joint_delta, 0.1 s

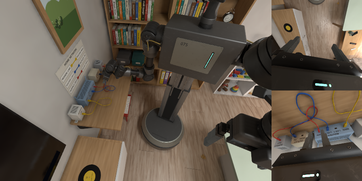R joints -10 -2 57 123 28 -91 -10, 184 -614 141, 14 -43 -89, 95 30 1, 28. L joints 137 -6 -143 54 -84 69 129, 589 143 636, 0 0 -100, 0 100 0, 110. Torso joints 928. Base. Camera 754 -43 969, -56 -26 -79, -42 91 0

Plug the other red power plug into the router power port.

done
